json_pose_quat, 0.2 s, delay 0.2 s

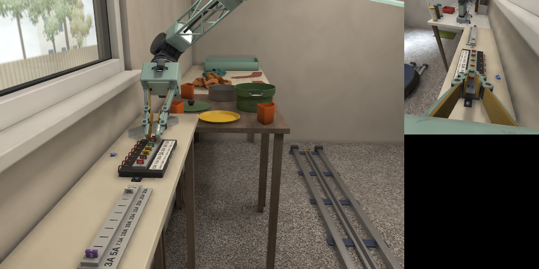R 947 -241 60, 1 77 -64, 100 -2 0, 18. Camera 734 696 376, 7 -94 -33, -100 -7 -1
{"arm": {"position": [0.947, -0.241, 0.060], "rotation": [0.299, -0.646, -0.634, -0.302], "gripper": 0.018}}

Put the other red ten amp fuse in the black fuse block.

{"arm": {"position": [0.947, -0.241, 0.056], "rotation": [0.296, -0.647, -0.635, -0.300], "gripper": 0.008}}
